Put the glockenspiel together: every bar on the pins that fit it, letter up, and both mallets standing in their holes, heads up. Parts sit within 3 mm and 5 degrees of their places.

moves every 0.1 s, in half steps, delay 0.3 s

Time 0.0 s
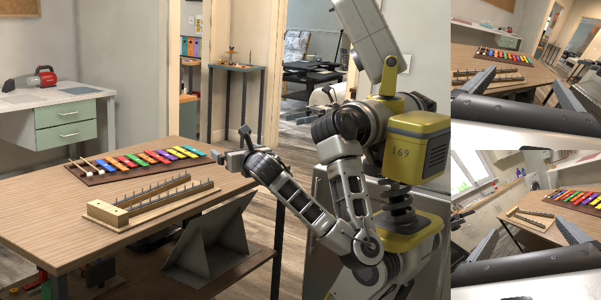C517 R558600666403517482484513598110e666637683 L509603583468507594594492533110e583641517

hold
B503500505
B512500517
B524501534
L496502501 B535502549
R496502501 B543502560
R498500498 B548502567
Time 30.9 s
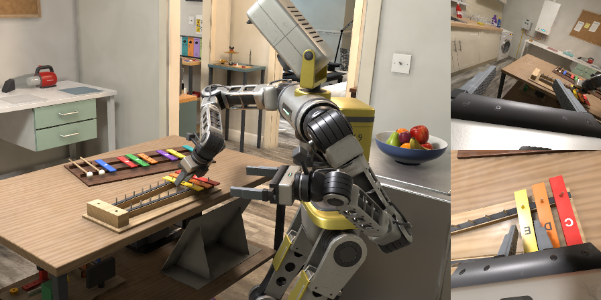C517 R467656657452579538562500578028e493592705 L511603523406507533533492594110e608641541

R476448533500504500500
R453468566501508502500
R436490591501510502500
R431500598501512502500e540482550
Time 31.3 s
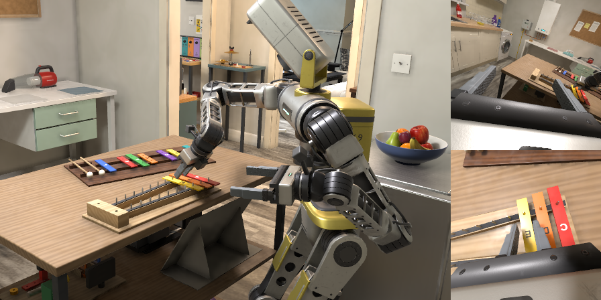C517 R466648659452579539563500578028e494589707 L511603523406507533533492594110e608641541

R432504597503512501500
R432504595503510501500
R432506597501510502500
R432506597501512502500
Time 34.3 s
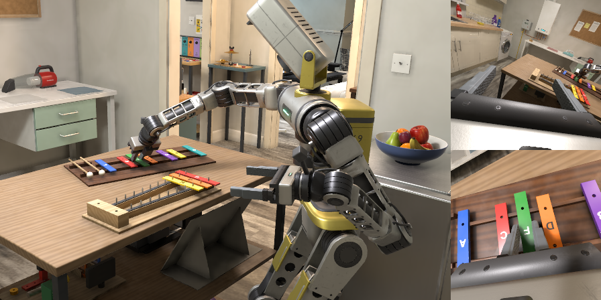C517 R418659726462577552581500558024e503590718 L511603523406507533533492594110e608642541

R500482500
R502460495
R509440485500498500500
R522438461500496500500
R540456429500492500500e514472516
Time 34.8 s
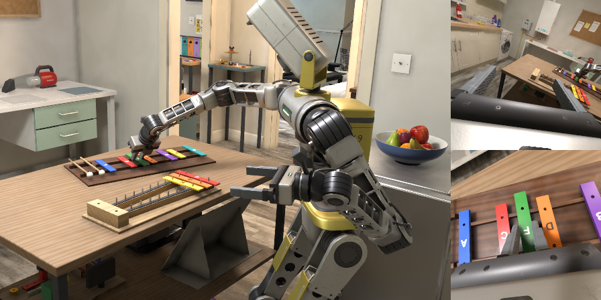C517 R418658726462577552581500558024e503589718 L511603523406507533533492594110e608642541

R553476405500490500500
R560492395500490500500
R562502395499490498500
R560504396499490498500
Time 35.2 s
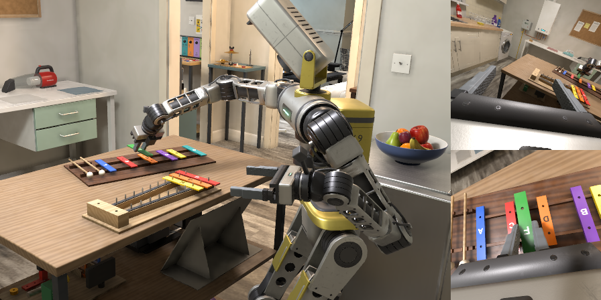C517 R423647718460577551579500561024e506584722 L511603523406507533533492594110e608642541

R559502394500490500500
R561502393500488500500e471502469
R561504393502488499500e465502463
R559504394499490498500e460506452
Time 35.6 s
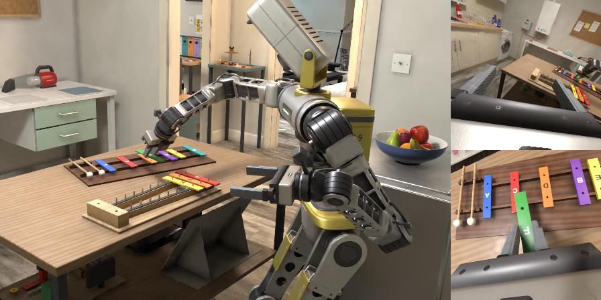C517 R436645696457577547574500567024e506583722 L511603523406507533533492594110e608641541

R559504394499490498500e456508443 Le499502498
R560504395500490500500e456510437
R554508407500490500500
R543512425500492500500
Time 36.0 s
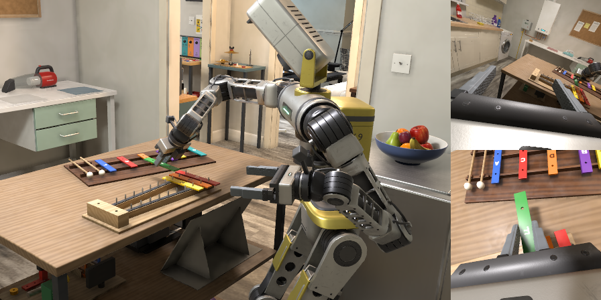C517 R449646673453576544568500573024e499584714 L511603523406507533533492594110e608641542

R527518453e477504455
R512520477500498500500e486490474
R504514494e494492487
R502508499
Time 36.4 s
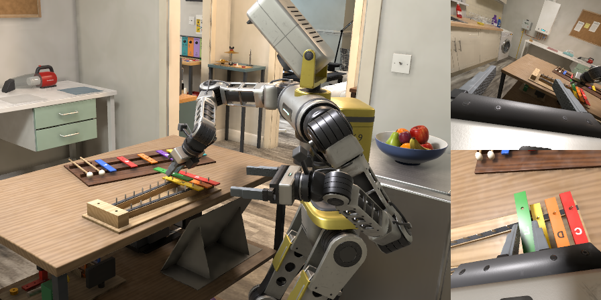C517 R460648653450576541563500578024e490587701 L511603523406507533533492594110e608641541

R500502500
hold
hold
hold
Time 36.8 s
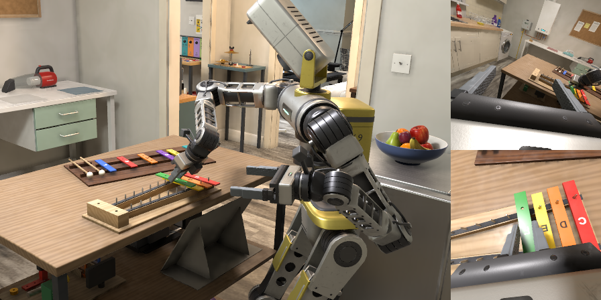C517 R462650650449576540562500578024e488586697 L511603523406507533533492594110e608641541

R498502501
R498506501
R500510500
R500512500
R500512500
R500512500
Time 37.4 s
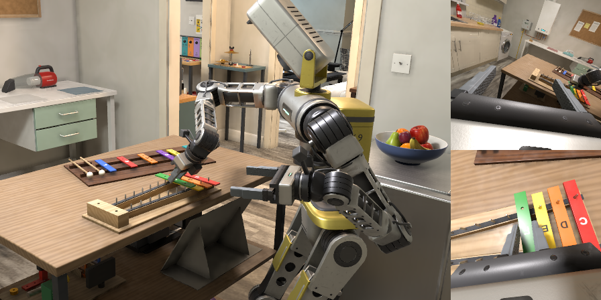C517 R462651650450576540562500578024e489587697 L511603523406507533533492594110e608641541

R500510500
R500510500
R500512500
R500510500
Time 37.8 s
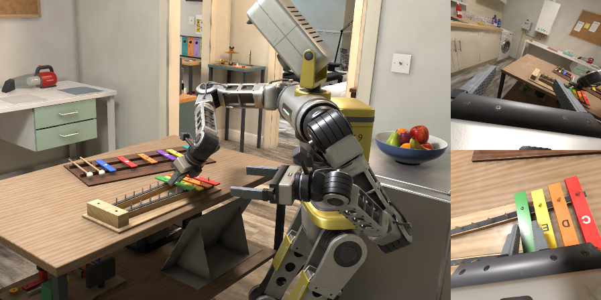C517 R462654650449576540562500578024e489588696 L511603523406507533533492594110e608641541

hold
hold
R500502500500500500510
R500502500500500500504
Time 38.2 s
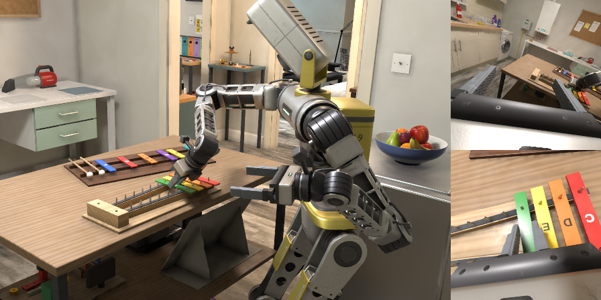C517 R462656650450576540562500578024e488589696 L511603523406507533533492594110e608641541

R501496502
R501486502
R500468504
R500450513
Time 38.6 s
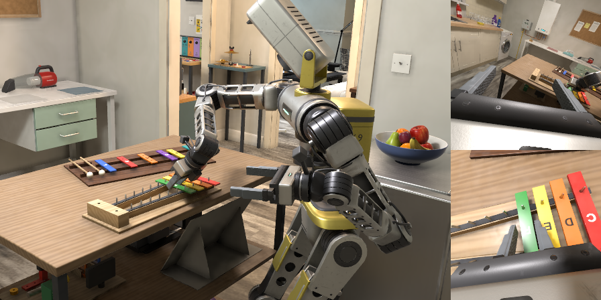C517 R462656650449576540562500578033e488590696 L511603523406507533533492594110e608641541

R503448540499502498500
R507466583499506498500e540468578
R511488614500508500500e562478597
R510500623500508500500e577488601
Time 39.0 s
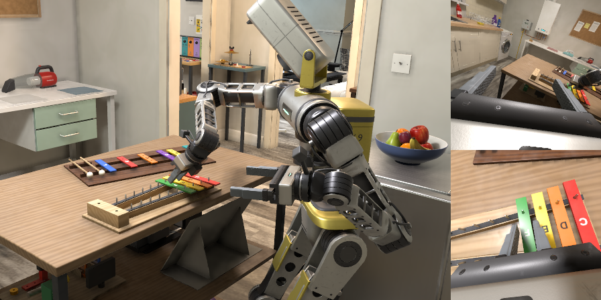C517 R462650651449576540562500578028e489586698 L511603523406507533533492594110e608641541

R512502622500510500500e588494596
R512504622500510500500e597498587
R512504622500508500500e606500577
R511504625500508500500e610502566
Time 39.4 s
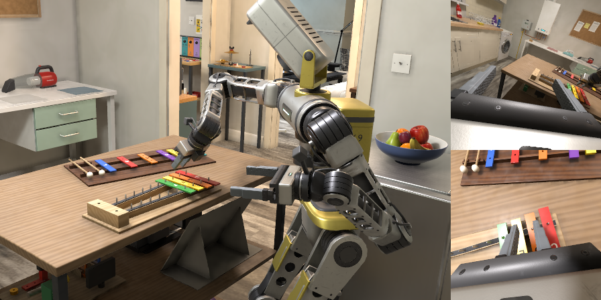C517 R464645673452577542566500575028e501581717 L511603523406507533533492594110e608641541

R511504625500510500500
R512506622500510500500
R512504622500508500500
R510504623500508500500
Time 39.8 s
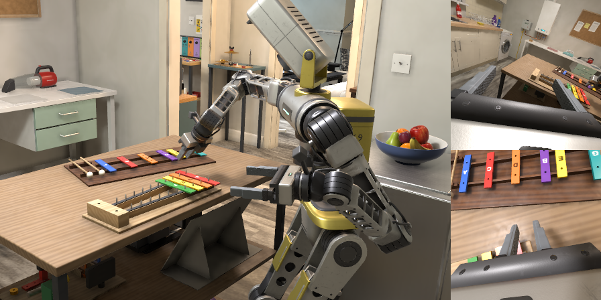C517 R466646699455577545571500571028e524581734 L511603523406507533533492594110e608641541

R510504623500508500500
R512504622500510500500
R512504622500510500500e560508501
R512504622502508499500e544510500
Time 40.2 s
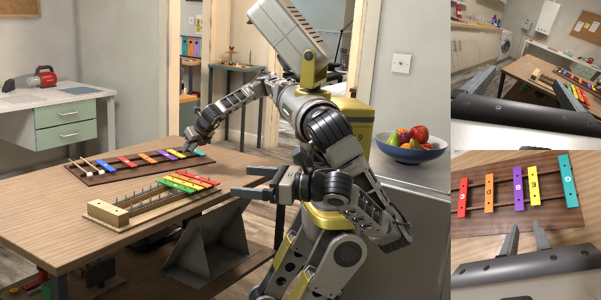C517 R468647726458577547575500566028e546583741 L511603523406507533533492594110e608641541

R511504610500508500500
R509502586500506500500
R504500557500504500500
R503500525
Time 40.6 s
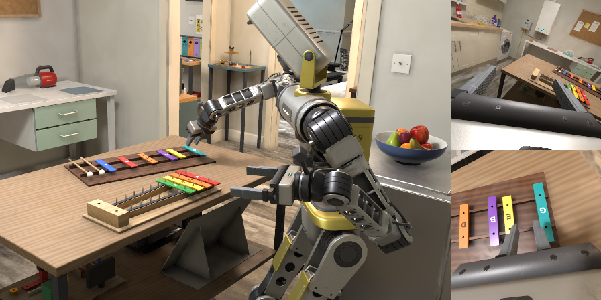C517 R471648752461578550579500561028e559585742 L511603523406507533533492594110e608642541

R500500504
hold
hold
hold
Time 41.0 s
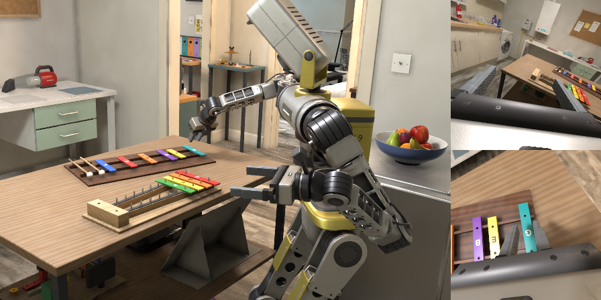C517 R472649765463578551581500559028e561584742 L511603523406507533533492594110e608642541

R500512500500500500506
R500524500
R500542500
R497550499
R499540498
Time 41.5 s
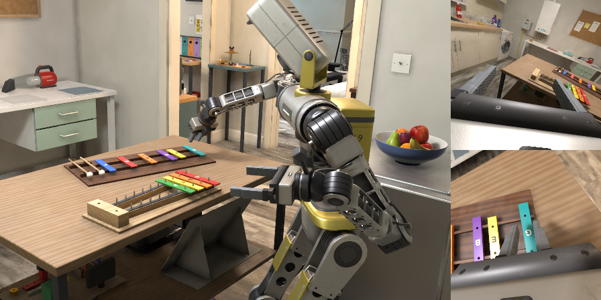C517 R472649765463578551581500559033e561584742 L511603523406507533533492594110e608642541

R500520500
R500508500
hold
hold
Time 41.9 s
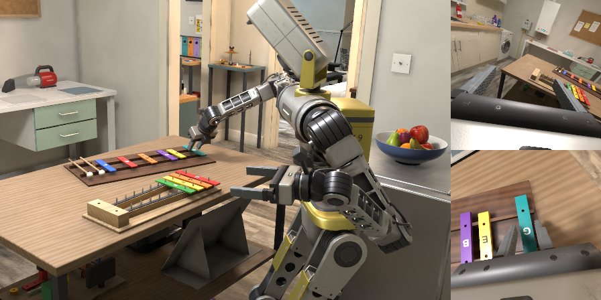C517 R472658765463578551581500558034e557584742 L511603523406507533533492594110e608642541

hold
R500498500500500500480
hold
hold
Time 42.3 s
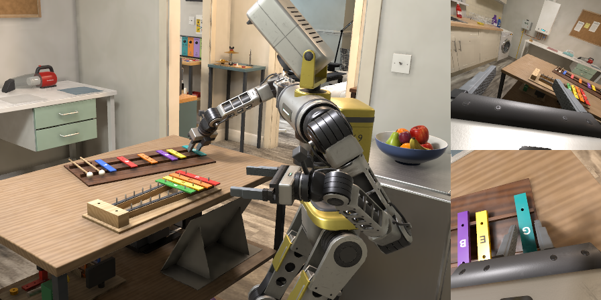C517 R472659765463578551581500559034e556584742 L511603523406507533533492594110e608642541

R500500500
R500492500
R500480500
R498460492
R497438479
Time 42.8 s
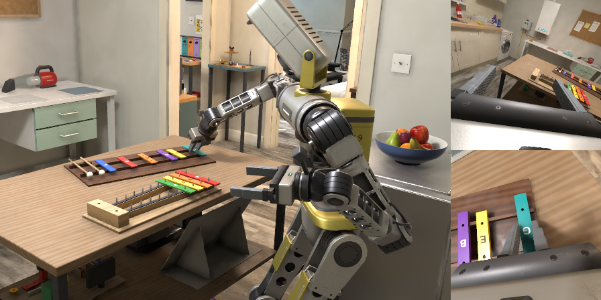C517 R472659765463578551581500559024e556584742 L511603523406507533533492594110e608642541

R495438450500496500500
R489456408500494500500e495506498
R483480382502492499500
R481492372502492499500
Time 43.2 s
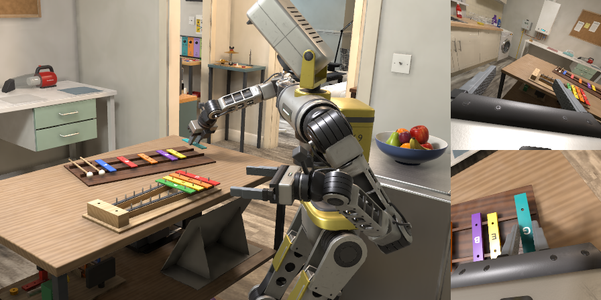C517 R472649762463578551581500559024e559584742 L511603523406507533533492594110e608642541

R483502371500492500500
R483502371498492501500
R483502371497492499500
R483502371499492498500
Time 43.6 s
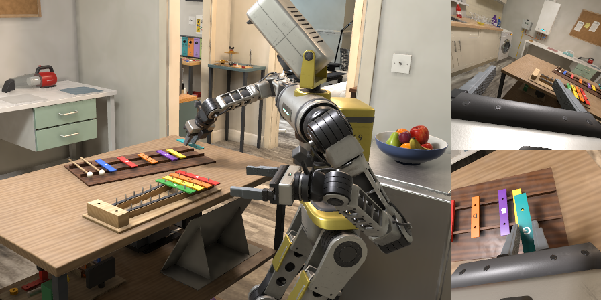C517 R468645737460577549577499563024e554584742 L511603523406507533533492594110e608641541

R484502369500490500500e386490462
R484502369500490500500e382490449
R483500371500492500500e385494436
R483502371500492500500e388500424
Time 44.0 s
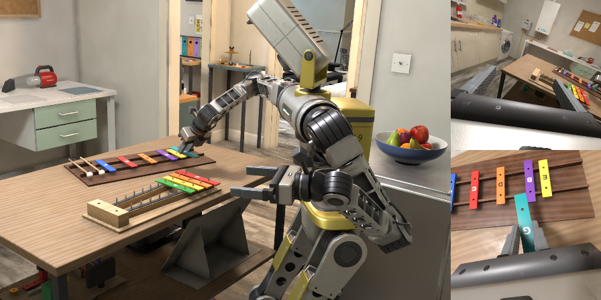C517 R465646709457578546573500568024e534582739 L511603523406507533532492594110e608641541

R483502371500492500500e398498412
R483500371500490500500
R483500371500490500500
R485504371497492499500
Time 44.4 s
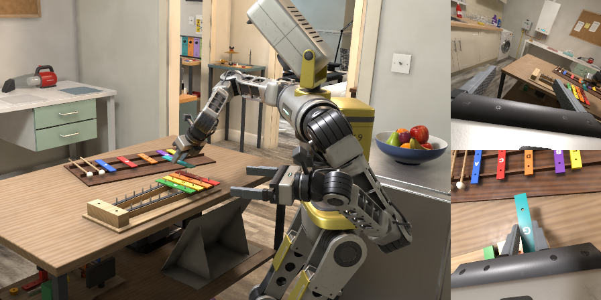C517 R461646681454577544569500572024e509581725 L511603523406507533532492594110e608641541

R486508383498492501500e446510402
R489512408500492500500
R490514441
R496518471
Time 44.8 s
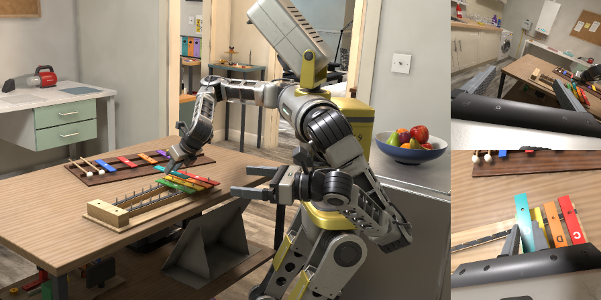C517 R458646654452578541565500576024e492583703 L511603523406507533532492594110e608641541

R498516492
hold
R500502500
hold
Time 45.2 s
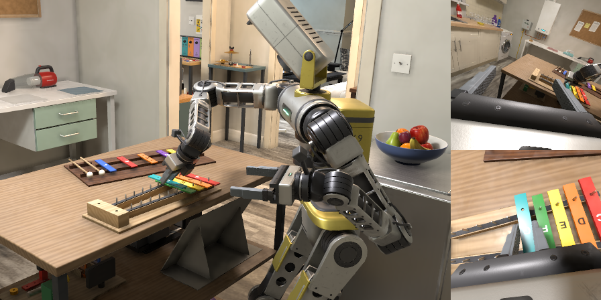C517 R456650643451578540562499578024e486585690 L511603523406507533533492594110e608642541

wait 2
R501502502
R501506502
R500510500
R500510500
R500512500
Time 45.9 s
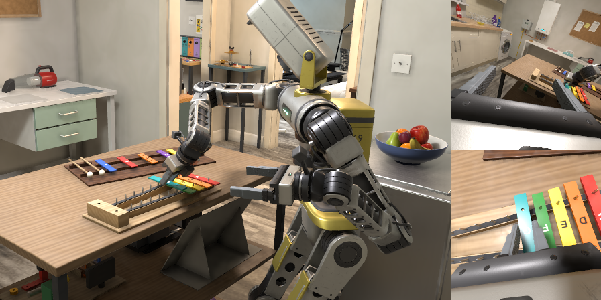C517 R456651643451578540562500578024e486586690 L511603523406507533533492594110e608642541

R500512500
R500512500
R500510500
R499510498
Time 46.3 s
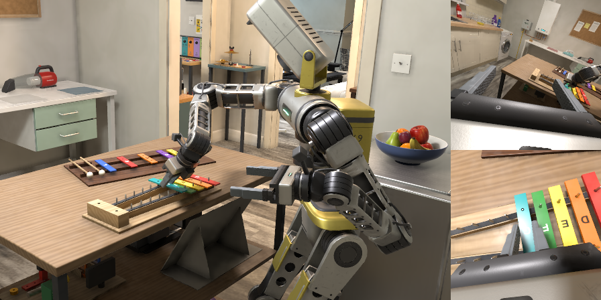C517 R456653643451578540562500578024e486587690 L511603523406507533533492594110e608642541

R499508498
hold
hold
hold
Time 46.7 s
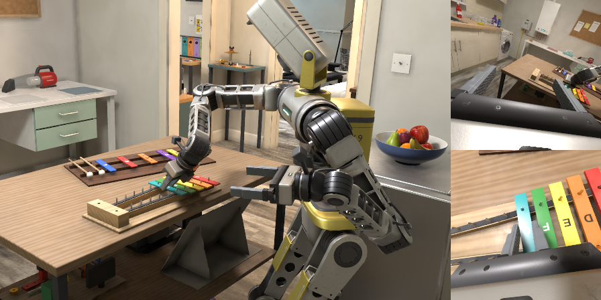C517 R456655643451578540562500578024e486589689 L511603523406507533533492594110e608642541

R500500500500500500510
R500500500500500500504
R501496502500500500500
R501486502
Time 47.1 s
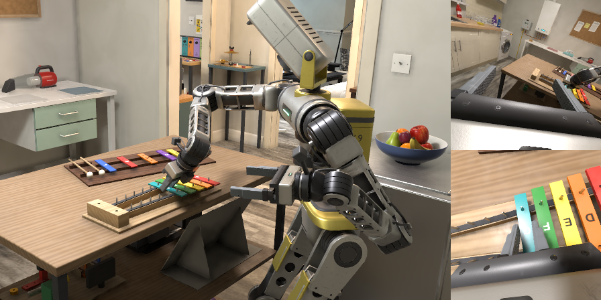C517 R456656643451578540562500578029e486589689 L511603523406507533533492594110e608642541

R499468507
R499448516
R494448545500504500500
R491468586500508500500e530468574
